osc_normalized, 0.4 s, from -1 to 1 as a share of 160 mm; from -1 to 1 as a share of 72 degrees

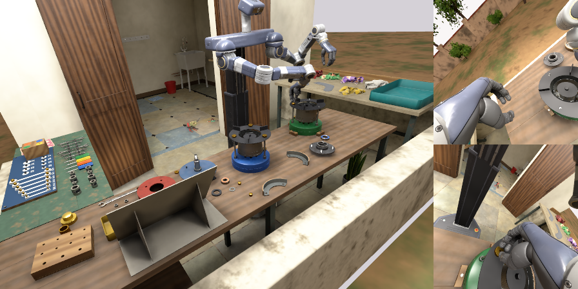R 340 145 227, -1 0 -100, -95 31 1, 6, tips 15 36 124, 23 57 125, 7 58 126, -10 40 66, -21 39 59. L 373 413 424, 0 -1 -100, -100 10 0, 22, tips 15 -28 124, 24 -65 125, 6 -65 125, -10 -41 65, -22 -39 59. Base. Camera 1405 -1134 782, -76 45 -47, 55 83 -9

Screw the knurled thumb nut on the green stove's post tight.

[-0.004, 0.005, -0.051, -0.002, 0.001, 0.397, 0.87, 0.000, 0.000, 0.000, 0.000, 0.000, 0.000, 0.000, 0.000, 0.000, 0.000, 0.000, 0.000, 0.000, 0.000, 0.000, -0.002, 0.001, 0.000, 0.000, 0.000, 0.000, 0.54, 0.000, 0.000, 0.000, 0.000, 0.000, 0.000, 0.000, 0.000, 0.000, 0.000, 0.000, 0.000, 0.000, 0.000, 0.000, 0.000, 0.000, 0.000]
